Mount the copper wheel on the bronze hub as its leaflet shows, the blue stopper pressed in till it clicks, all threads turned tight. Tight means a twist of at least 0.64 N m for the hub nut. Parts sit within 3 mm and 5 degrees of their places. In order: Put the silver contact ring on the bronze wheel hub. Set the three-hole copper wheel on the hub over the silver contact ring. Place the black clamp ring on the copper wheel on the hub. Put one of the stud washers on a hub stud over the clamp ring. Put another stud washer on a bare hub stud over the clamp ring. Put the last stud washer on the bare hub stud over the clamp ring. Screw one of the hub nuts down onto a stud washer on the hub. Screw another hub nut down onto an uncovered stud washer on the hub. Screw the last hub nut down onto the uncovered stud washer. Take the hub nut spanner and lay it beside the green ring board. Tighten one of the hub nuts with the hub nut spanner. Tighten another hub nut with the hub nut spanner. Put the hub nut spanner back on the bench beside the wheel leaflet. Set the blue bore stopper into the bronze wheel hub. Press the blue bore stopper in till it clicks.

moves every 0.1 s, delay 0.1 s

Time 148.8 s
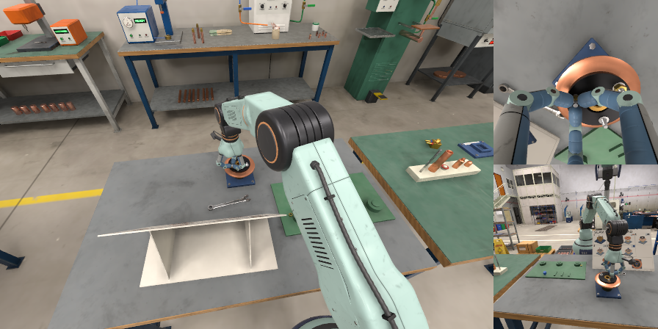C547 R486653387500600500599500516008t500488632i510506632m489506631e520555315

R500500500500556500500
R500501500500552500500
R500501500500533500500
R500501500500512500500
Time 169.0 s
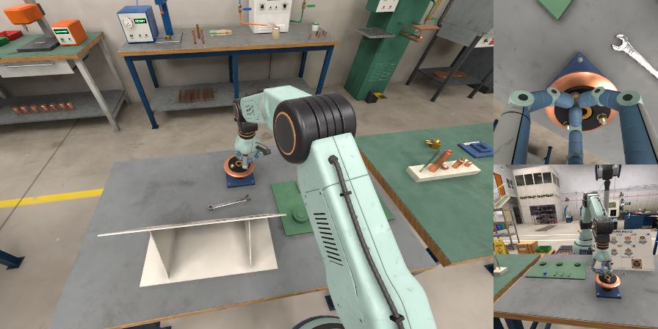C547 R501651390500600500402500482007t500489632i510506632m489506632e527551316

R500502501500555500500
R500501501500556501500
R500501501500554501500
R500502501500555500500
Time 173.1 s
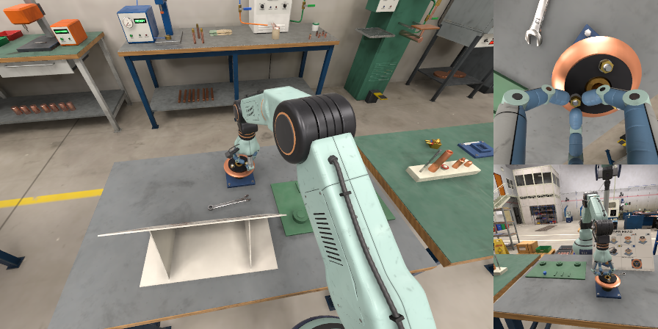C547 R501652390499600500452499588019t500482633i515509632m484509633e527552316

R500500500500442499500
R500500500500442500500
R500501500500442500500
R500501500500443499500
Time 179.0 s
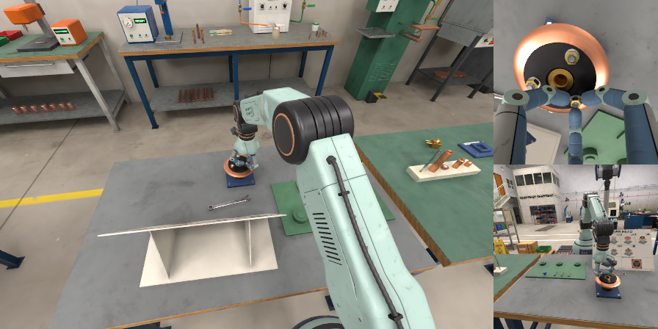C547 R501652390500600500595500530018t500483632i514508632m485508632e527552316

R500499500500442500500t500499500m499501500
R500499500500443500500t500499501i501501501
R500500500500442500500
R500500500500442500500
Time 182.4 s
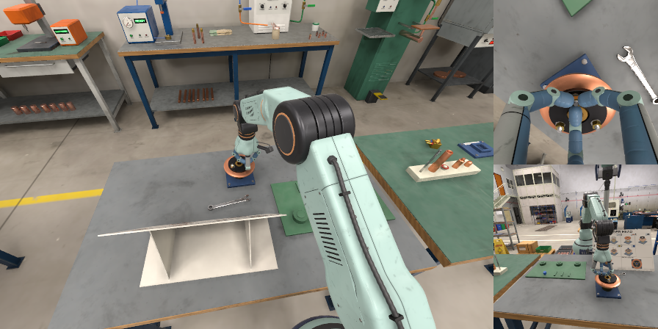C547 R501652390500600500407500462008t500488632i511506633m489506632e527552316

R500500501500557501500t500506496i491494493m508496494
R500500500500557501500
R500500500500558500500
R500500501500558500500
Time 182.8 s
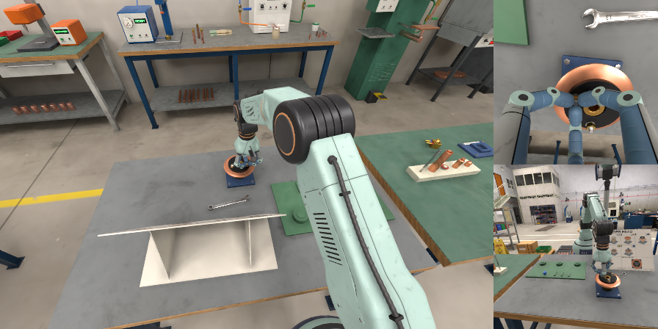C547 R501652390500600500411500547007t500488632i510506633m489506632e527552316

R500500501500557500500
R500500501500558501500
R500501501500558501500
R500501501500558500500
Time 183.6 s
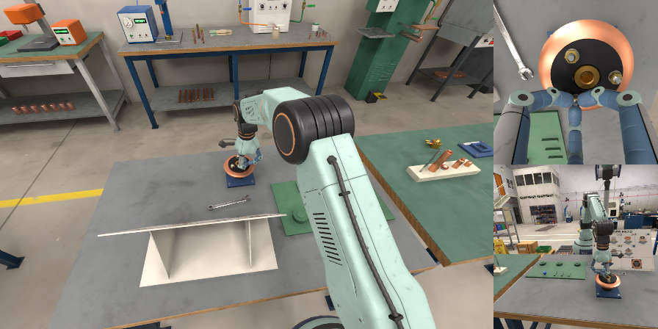C547 R501652390500600500561500579007t500488632i510506632m489505632e527552316

R500501501500558501500
R500501501501558500500
R500501500500558500500
R500501500500557500500i492494494m509497494
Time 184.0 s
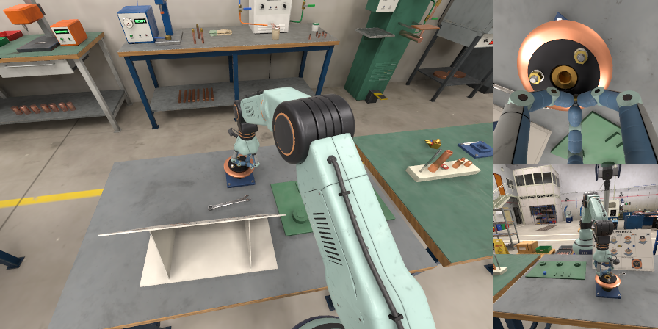C547 R501652390500600500600500504007t500488632i510506632m489505632e527552316

R500501501500558500500
R500501501500557500500
R500501501500553500500
R500501501500534500500
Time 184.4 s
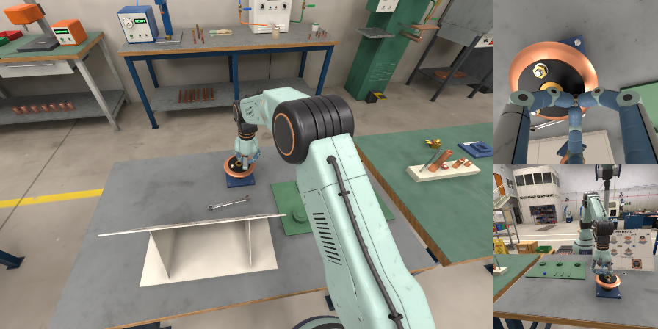C547 R501652390500600500568500427007t500488632i510506632m489505632e527552317

R500501500500512500500
hold
hold
Rt500503498i496497497m505498497
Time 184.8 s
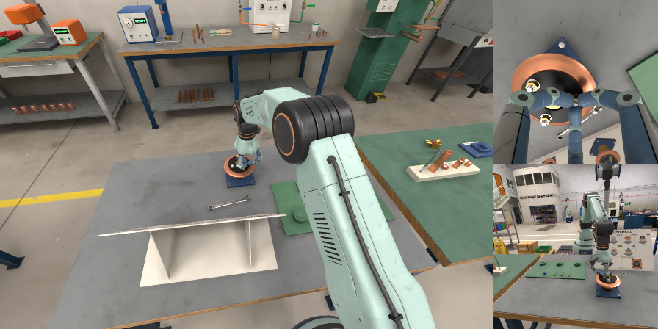C547 R501652390500600500552500415007t500488632i510506632m489506632e527552316

R500501501500495500500t500499500i499500500m501500500
R500501501500475500500t500498500i502501500m498501500
R500501500500454500500t500495500i504502500m496502500
R500501500500444500500t500495500i505502500m496503500
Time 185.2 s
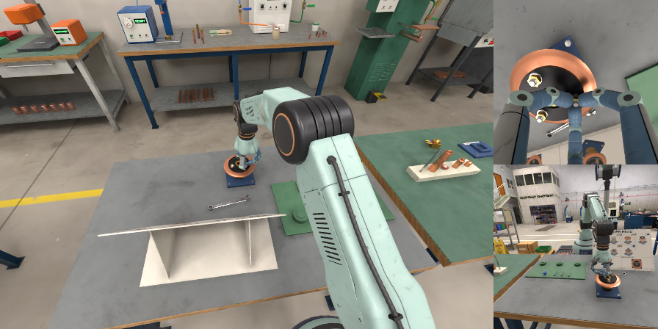C547 R501652390500600500579500439011t500486632i512507633m487506632e527552316

R500500500500443500500
R500500500500443500500
R500500500500442500500
R500500500500442500500
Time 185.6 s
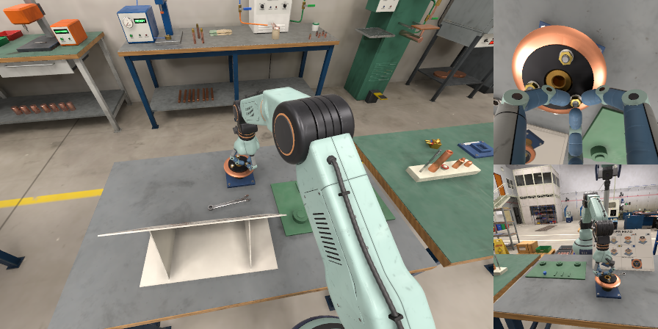C547 R501652390500600500598500521019t500483632i515509633m485508632e527552316

R500500500500443500500t500499501
R500500500500442500500
R500500500500443500500
R500500500500443500500
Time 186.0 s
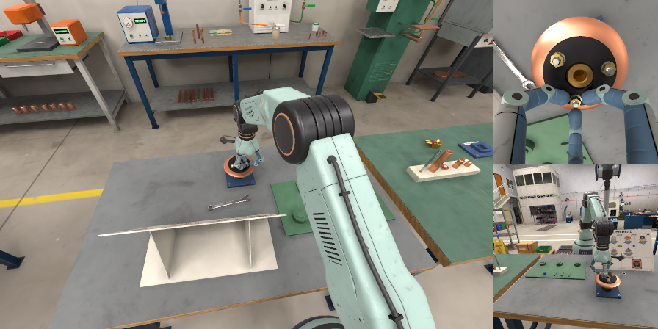C547 R501652390500600500547500588019t500482633i515509633m485509632e527552316

R500500500500442500500
R500500500500442499500
R500500500500442499500
R500500500500442500500
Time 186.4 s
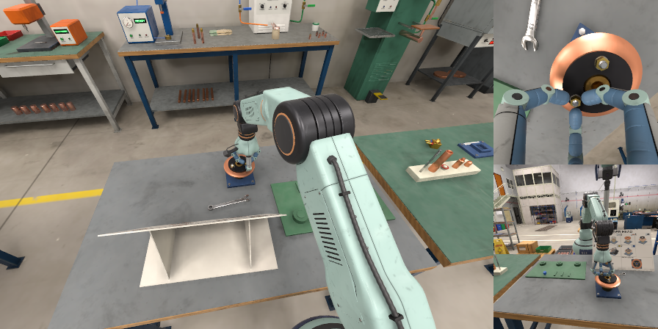C547 R501652390500600500462500593019t500482633i515509633m485509632e527552316

R500501500500443500500
R500500500500443500500
R500500500500442499500
R500500500500443499500
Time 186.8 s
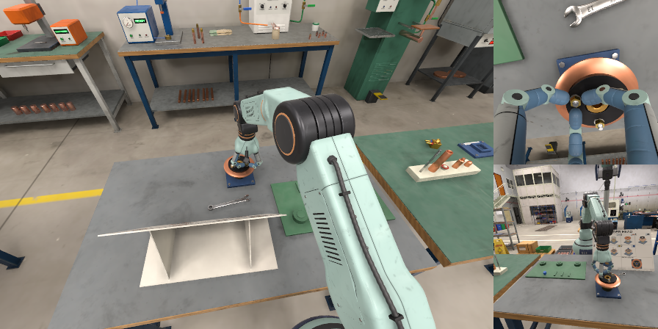C547 R501652390500600500405500531019t500482633i515509633m485509632e527552316

R500501500500442500500
R500500500500443500500
R500500500500442499500
R500500500500442499500
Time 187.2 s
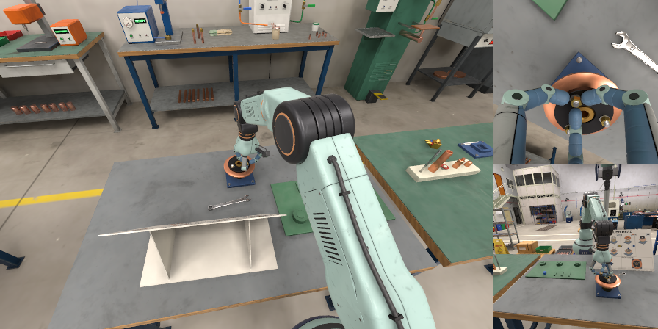C547 R501652390500600500415500447019t500482633i515509633m485509632e527552316

R500500500500447500500
R500500500500468500500
R500500500500488500500
hold
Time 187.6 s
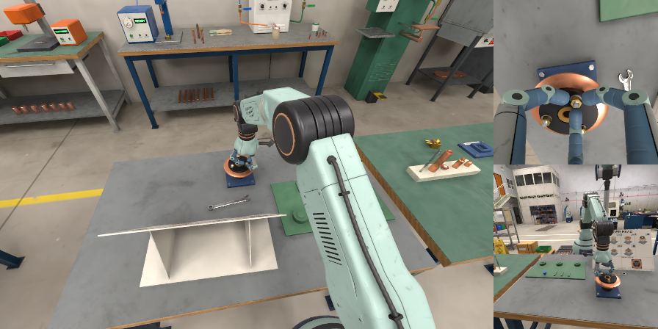C547 R501652390500600500453500412019t500482633i515509633m485509632e527552316

hold
Rt500505500i495498500m504498501
hold
Rt500505500i495497500m504498500
Rt500505500i495497500m505497500
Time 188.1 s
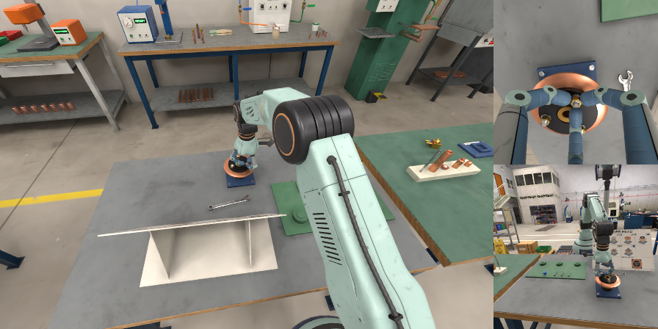C547 R501652390500600500452500412012t500486633i512507633m487507633e527552316

Rt500505500i500500499m503499500
Rt500502498i496498497m503498497
Rt500503496i493496494m506497494
Rt500503496i492495494m507496494
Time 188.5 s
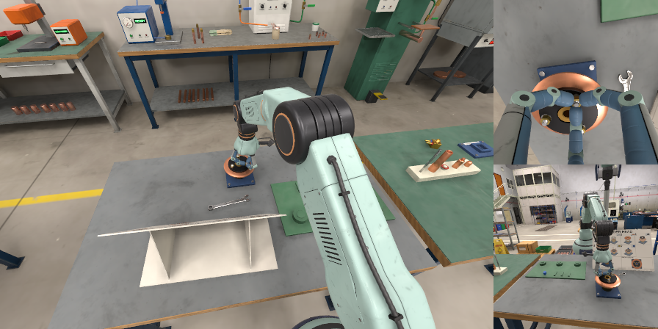C547 R501652390500600500452500412009t500488633i511507633m489506632e527552316

R500500500500504500500i493496495m506496496
R500500500500524500500
R500500501500546500500m505497497
R500500501500556500500m506497496
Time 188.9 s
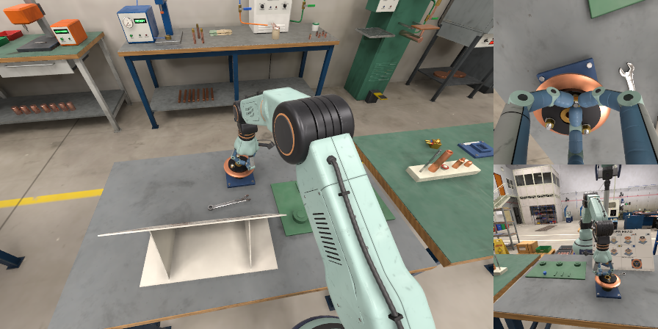C547 R501652390500600500424500435008t500488632i511506632m489506632e527552316

R500500500500557500500t500504497i492496495m507496495
R500500500500557500500t500505497i491495494
R500500501500558500500m508496495
R500500501500558501500
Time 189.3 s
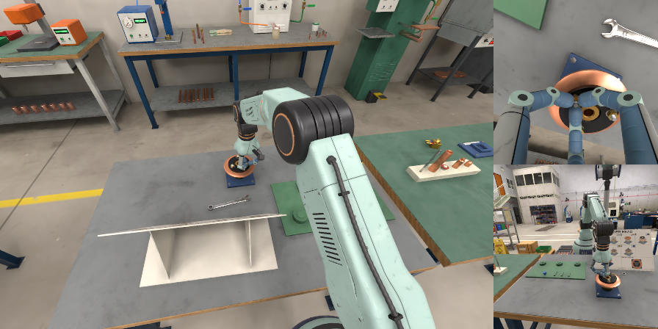C547 R501653390500600500401500516008t500488632i511506632m490506632e527552316

R500500500500557501500
R500500500500558500500
R500500500500558500500
R500500501500558500500
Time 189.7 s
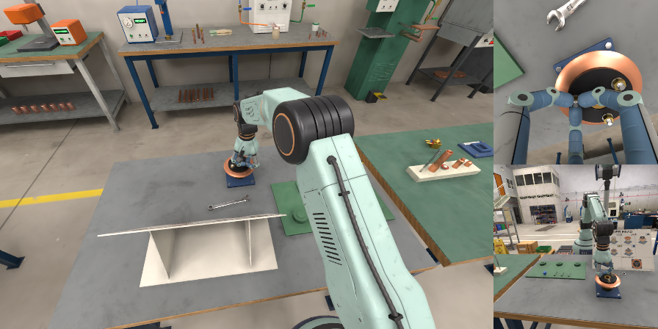C547 R501653390500600500449500586008t500488632i510506632m490505632e527552316

R500500501500557500500
R500500500500557500500
R500500500500558501500
R500501500500557501500
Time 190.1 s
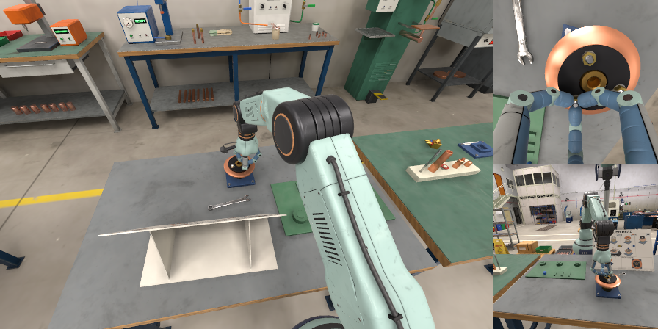C547 R501653390500600500533500595008t500488632i510506632m489505632e527552316

R500501500500558500500
R500500500500558500500
R500500500500558500500
R500501501500557500500
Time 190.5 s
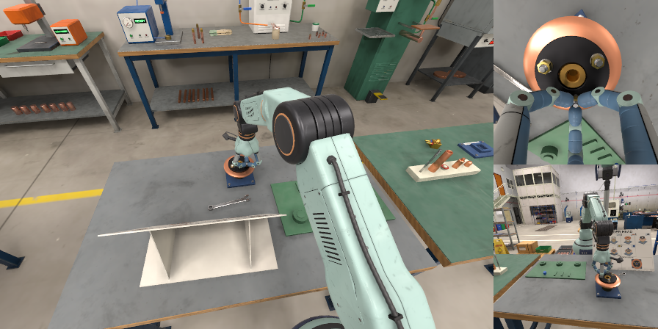C547 R501653390500600500593500536008t500488632i510506632m489505632e527552316

R500501501500558500500
R500500500500558500500
R500500500500558500500
R500501500500558500500
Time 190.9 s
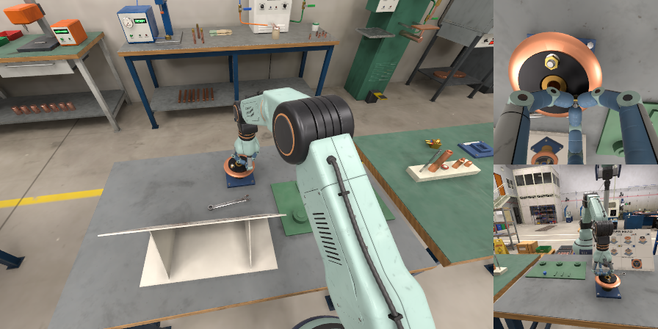C547 R501653390500600499587500452008t500488632i510506632m489505632e527552316

R500501501500554500500
R500500501500533500500
R500500501500511500500
hold
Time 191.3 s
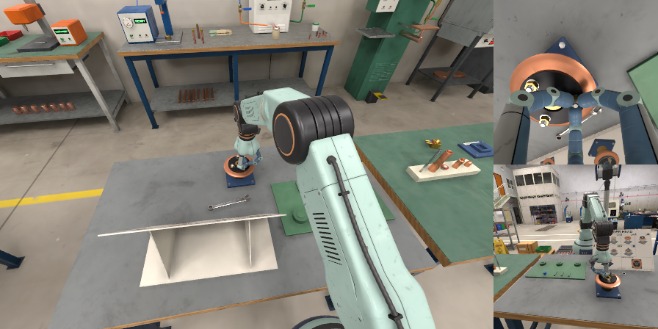C547 R501653390500600500552500415008t500488632i510506632m489506632e527552317

hold
Rt500503498i496497497m505498497
R500501500500496500500t500499500i499500500m501500500
R500501500500476500500t500498500i502501500m498501500
R500500500500455500500t500496500i504502500m496502500
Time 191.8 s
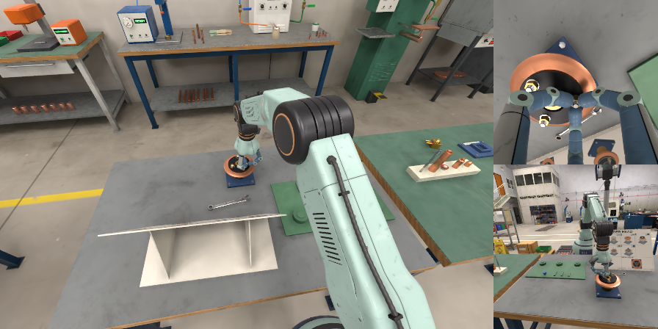C547 R501653390500600500564500423010t500487632i511507633m488506633e527552317

R500500500500446500500t500496500m496503500
R500500500501445500500i503501500
R500500500501445500500i502501500
R500500500500445499500t500499500
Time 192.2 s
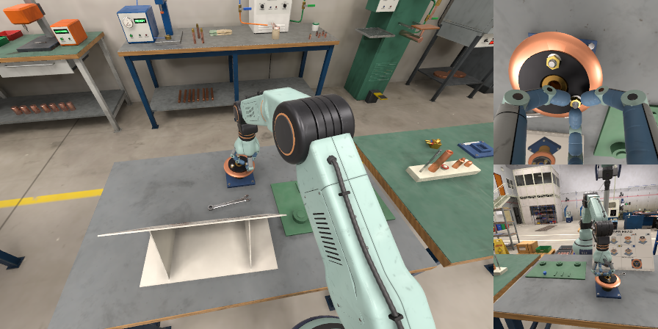C547 R501653390499600500600501495018t500483632i514509633m484509633e527552316

R500500500500445499500
R500500500500446500500i501500500
R500500500500445500500
R500500500500445500500
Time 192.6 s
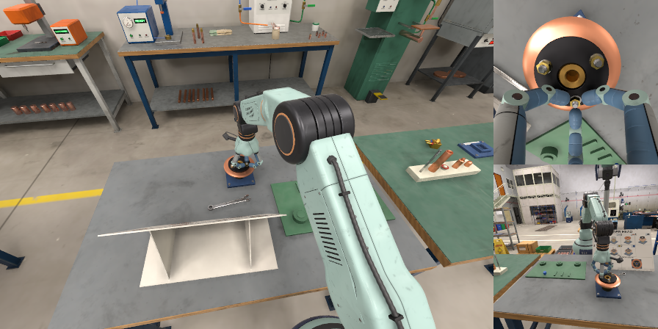C547 R501653390500600500571500571019t500482632i515509633m484509633e527552316

R500500500499445499500
R500500500500444499500
R500501500500445500500
R500500500500445500500
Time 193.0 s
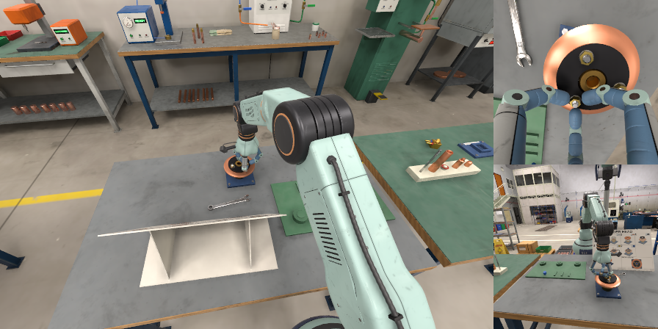C547 R501653390500600500495500600019t500482632i515509633m484509633e527552316

R500500500500444500500
R500500500500445499500
R500500500500445499500
R500500500500444500500
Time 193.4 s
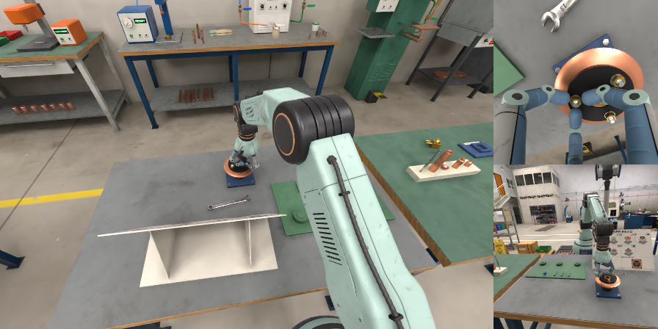C547 R501653390500600500423500563019t500482632i515509633m484509633e527552316

R500500500500444500500
R500500500500449499500
R500500500500468499500
hold
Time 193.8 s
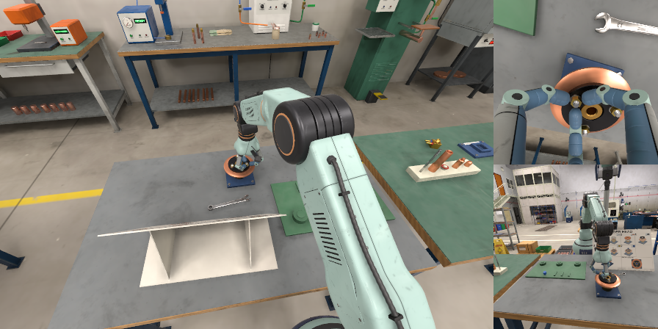C547 R501653390500600500400500499019t500482632i515509633m484509633e527552316

hold
R500500500500500500500
hold
Rt500505500i496498500m505498499
hold
Ri496498500m505498500
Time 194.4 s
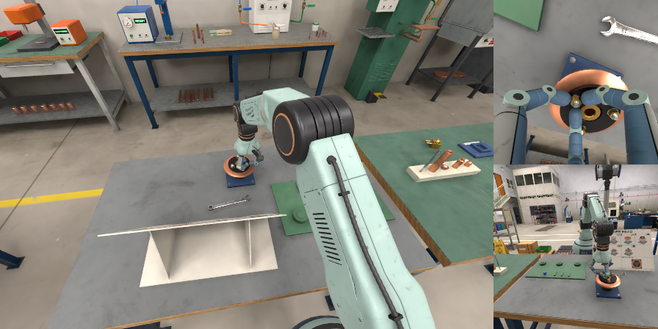C547 R501653390500600500400500498013t500486632i513508633m487508632e527552316

Rt500504500i496497500m504498500
Rt500499500i500500499m504497500
Rt500500499i498499498m502499498
Rt500503497i494497495m505497495
Rt500505497i493496495m505497495
R500500500500504500500t500504498
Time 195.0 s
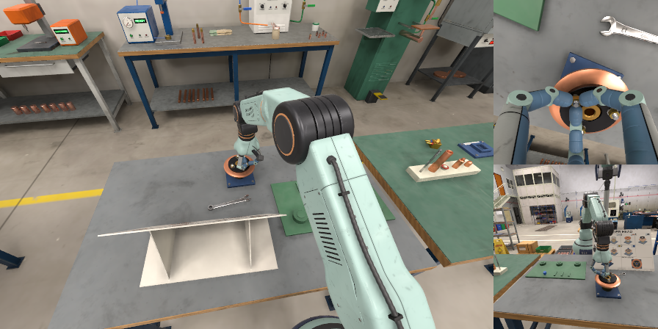C547 R501653390500600500400500498009t500487632i511506632m490506632e527552316

R500500500500524500500i494497497
R500500500500544500500
R500500500500554501500
R500500500500555501500t500504498i493496496m506497496
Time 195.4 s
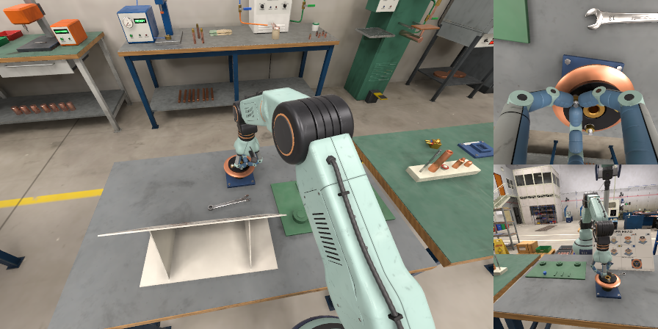C547 R501653390500600500409500542008t500488632i511506632m490506632e527552316

R500500500500556500500t500505497i493496495m507496495
R500500500500556500500
R500500500500555501500i493495495
R500500500500556501500
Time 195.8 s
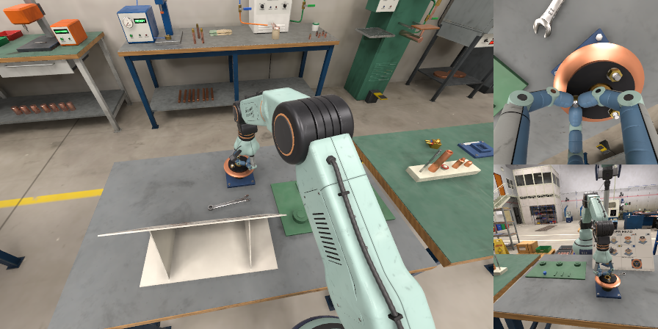C547 R501653390500600500470500595008t500488632i510506632m490505632e527552316

R500500500500556500500
R500501500500556500500
R500501500500556500500
R500500500500556500500
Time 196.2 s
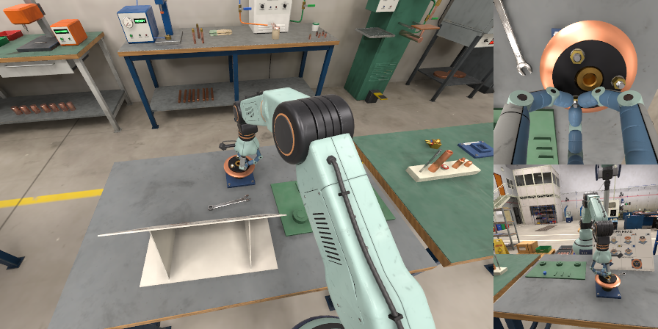C547 R501653390500600500552500585008t500488632i510506632m490505632e527552317

R500500501500556500500
R500501501500556500500
R500501501501556500500
R500501501501555500500
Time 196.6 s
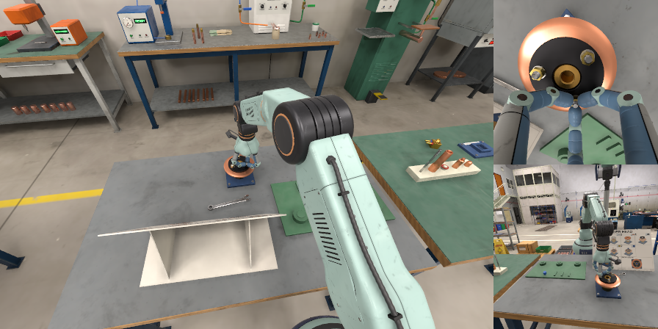C547 R501653390500600500598500517008t500488632i510506632m490505632e527552317

R500501501500556501500
R500501501500552501500
R500501501500532500500
R500501500500512500500t500506496i491499495m507492494
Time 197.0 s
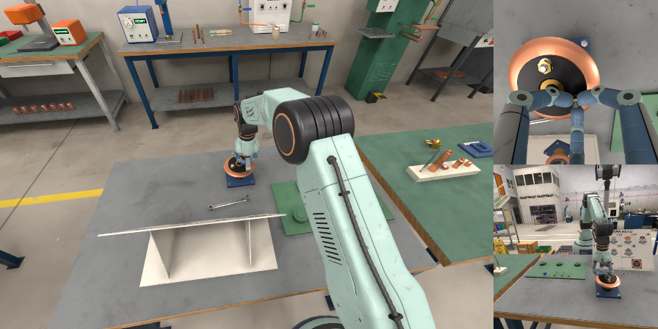C547 R501653390500600500583500444010t500487632i512504632m490509632e527552317

hold
Rm506490494
Rt500504498i494500497m505494496
Rt500501499i498500499m501498499
Rt500499500i501500500m499501500
Rt500497500i503501500m497502500
Rt500495500i505503500m495503500
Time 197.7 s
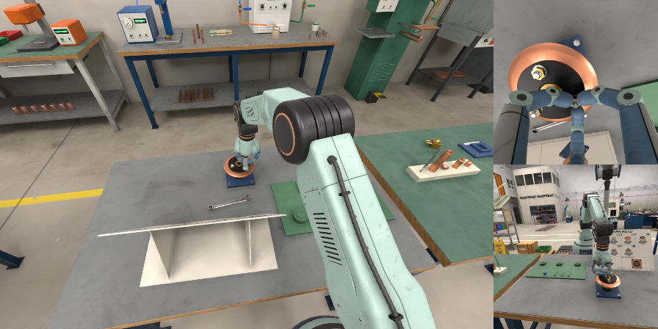C547 R501653390499600500580501440011t500487632i513504632m490510632e527552316

Rm496502500
Ri503503500m497501500
Ri501503500m498499500
Rt500499500
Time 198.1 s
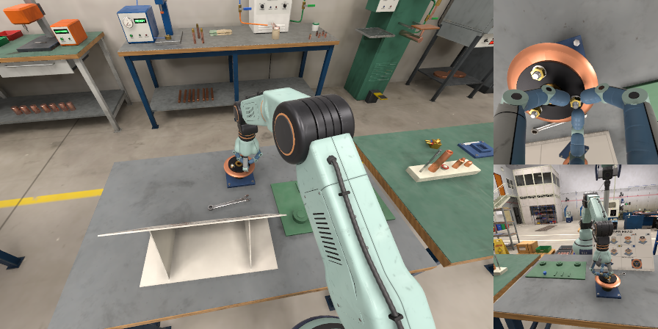C547 R501653390500600500580500440021t500482632i517508632m485511632e527552316

Rt500499501
Rm499499500
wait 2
R500490500t500494500i504503500m495502500
R499480499500498500500
R496477494503487501500
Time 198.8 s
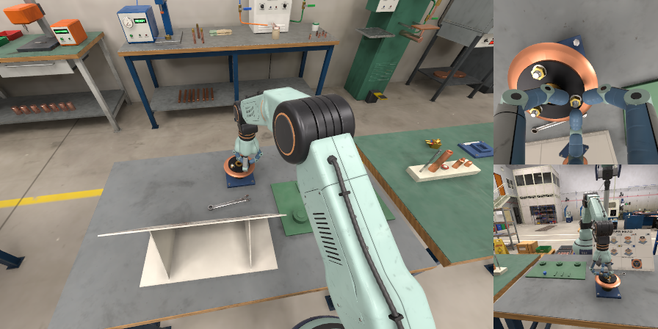C547 R501650390500600500580500440026t500478633i518510632m482511632e527550315

R492480488505475501500
R489487483508466501500
R487493480509459501500
R486496479510456499500
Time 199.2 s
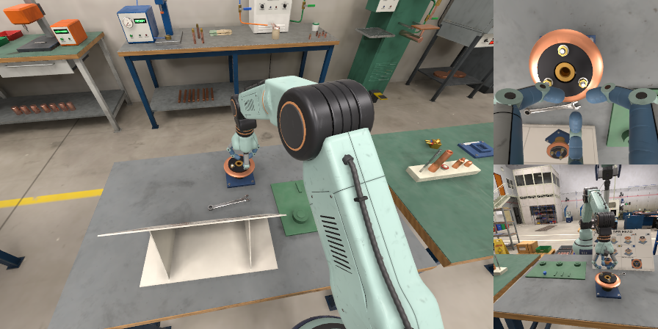C547 R497643384496600509597506478032t500475633i521512632m479512632e528539306

R485497479511456498500
R485498478509456496500
R485498477508454493500
R485500478505453492500
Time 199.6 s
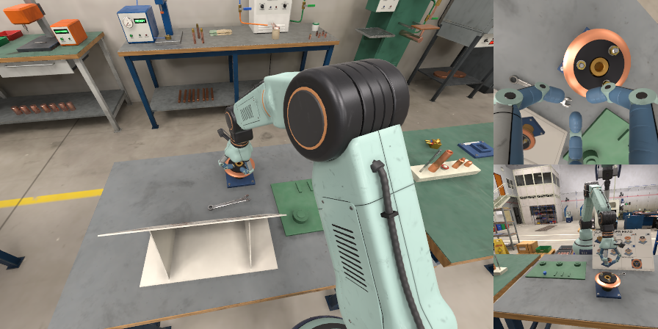C547 R490642375491598519590500544032t500475633i521512632m479512632e527531297

R485501479501454490500
R485503480498455490500
R485506481495456490500
R485511481494456491500
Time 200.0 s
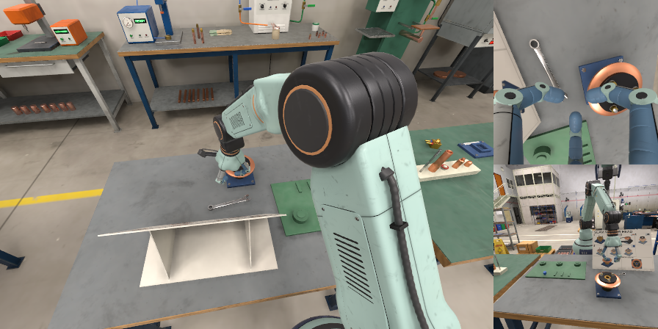C547 R484643366493599514539490591032t500475633i521512632m479512632e524531296

R485518481493458492500
R487529483493463494500
R490538487494470496500
R494535493497482498500
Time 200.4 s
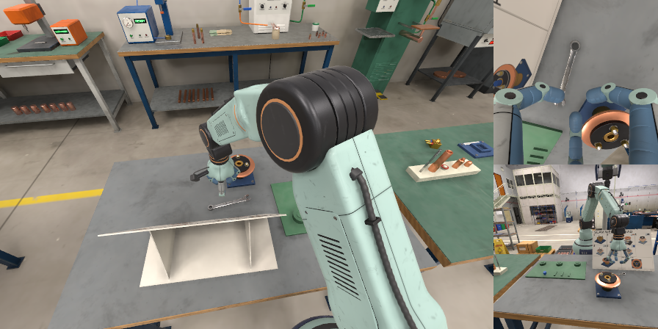C547 R478653358499600502480498598032t500475633i521512632m479512632e517538300

R498525497499493499500
R500512499500498500500
hold
hold
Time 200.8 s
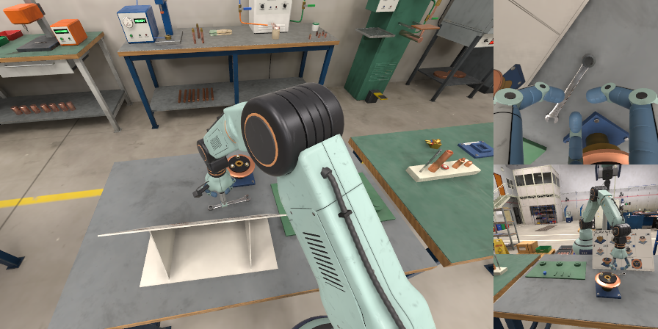C547 R477662356500600500469500595032t500475633i521512632m479512632e515542303

R502510501
R503521502500499500500
R504525502
R503523502500499500500
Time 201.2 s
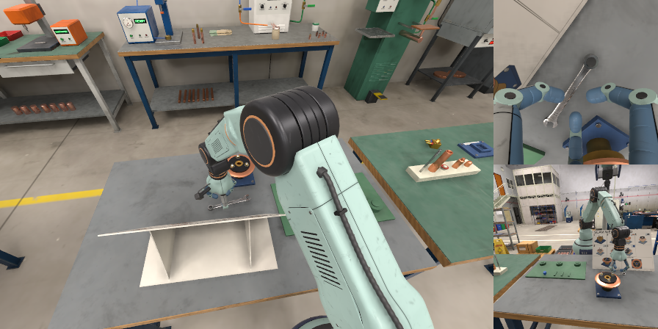C547 R478667357500600500468500595032t500475633i521512632m479512632e514546305

R502519501
R501514500
R500507500
hold
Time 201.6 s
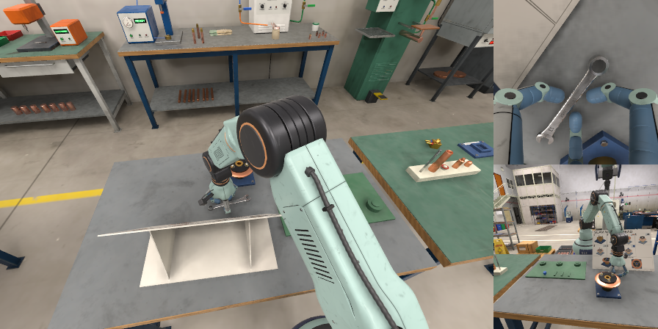C547 R479674357500600500468500595032t500475632i521512632m479512632e513549308

Rt500500501i501501501
Rm499501501
Rt500505501i497498501m503498501
hold
Ri496498501m504498501
Rt500503500i496498500m504498500
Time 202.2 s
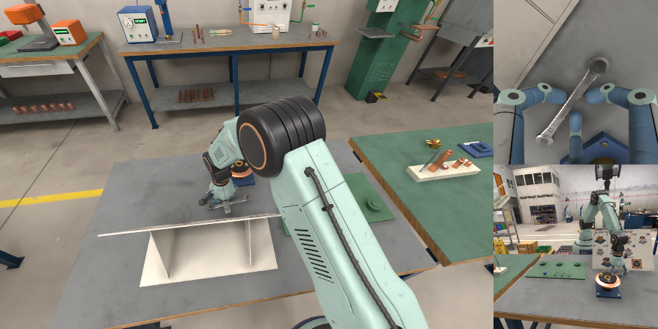C547 R479674357500600500468500595025t500480632i518510632m481510632e513549308

Ri496498500m504498500
Rt500503500i496498500m504498500
Rt500498501i496498501m504498501
hold
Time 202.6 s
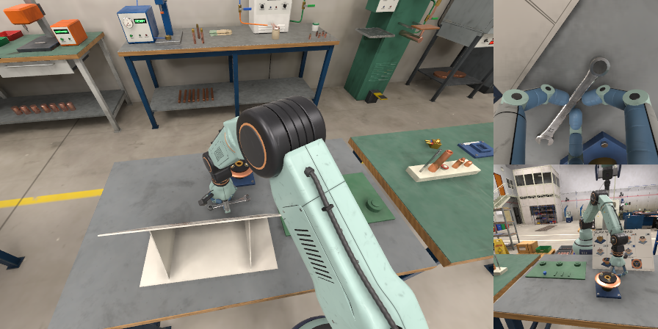C547 R479674357500600500468500595018t500482632i514509632m486508632e513549308

Ri496498501m504498501
Ri496497500m504498500
Ri496497500m504498500
Ri496497500m504497500
